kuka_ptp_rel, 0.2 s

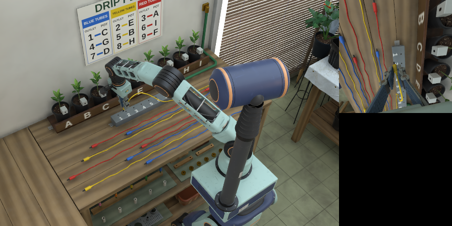R joints -38 50 -29 75 14 58 91, 618 167 134, 9 -16 -98, 98 18 6, 12. Torso joints 367. Base. Camera -536 780 1486, 54 -41 -73, -58 -82 4

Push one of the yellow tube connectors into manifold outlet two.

PTP_REL {A1 -3.87, A2 4.13, A3 -3.49, A4 -3.59, A5 -4.66, A6 2.17, A7 4.21}
GRIP(0.0)
